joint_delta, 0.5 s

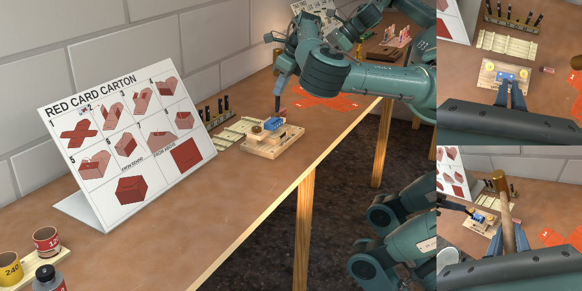R joints 114 38 -96 132 63 -68 -103, 432 -33 200, 66 34 -67, 46 -89 0, 23. L joints 109 46 -93 114 87 -84 61, 474 161 168, 37 -4 -93, -12 -99 0, 8. Torso joints 264. Base. Camera 38 1268 613, 45 -76 -47, -87 -49 -4

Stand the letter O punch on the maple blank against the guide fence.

R500504501509484500509477 L462508486514468528511497 B500500500
